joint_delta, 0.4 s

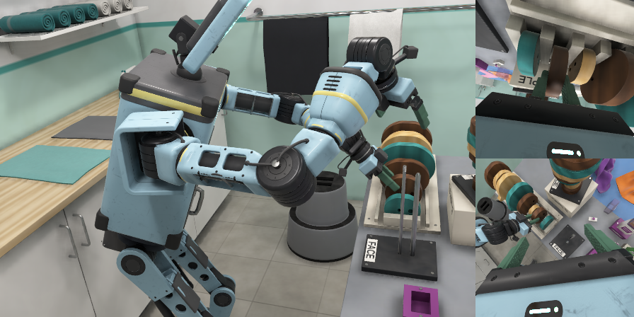R joints 110 35 -51 86 -100 93 7, 613 -182 377, 44 37 -82, 64 -77 0, 110. L joints 92 17 -81 84 34 -63 58, 657 16 90, 68 -19 -71, 27 96 0, 26. Torso joints 447. Base. Camera 340 -1202 765, -11 90 -42, 99 7 -10

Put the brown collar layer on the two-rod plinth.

R499500500499500499499500 L539515551545575470503474 B500500500
